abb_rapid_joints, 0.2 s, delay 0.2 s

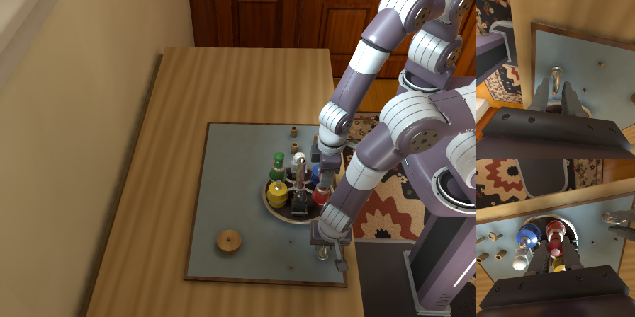R joints -41 14 52 85 0 29 41, 334 46 947, 0 0 -100, 0 100 0, 28. L joints 14 10 74 83 39 21 -142, 338 208 866, 0 -23 -97, 100 -1 0, 28. Torso joints 779. Base. Camera 506 795 1873, 5 -66 -75, -100 -5 -3
T_ROB_R: MoveAbsJ [-40.6,13.5,52.3,85.0,0.2,28.8,40.6], vmax, fine, tool0;
T_ROB_R: g_MoveTo 28.4;
T_ROB_L: MoveAbsJ [14.1,10.2,74.1,82.5,38.7,20.8,-141.7], vmax, fine, tool0;
T_ROB_L: g_MoveTo 28.0;
Set_torso [779.4];
Set_base [0.0,0.0,0.0];

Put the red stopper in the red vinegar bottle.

T_ROB_R: MoveAbsJ [-40.6,13.7,52.5,85.0,0.2,28.4,40.7], vmax, fine, tool0;
T_ROB_R: g_MoveTo 15.4;
T_ROB_L: MoveAbsJ [14.0,11.1,75.3,80.9,39.8,20.2,-142.8], vmax, fine, tool0;
Set_base [0.0,-0.1,0.0];
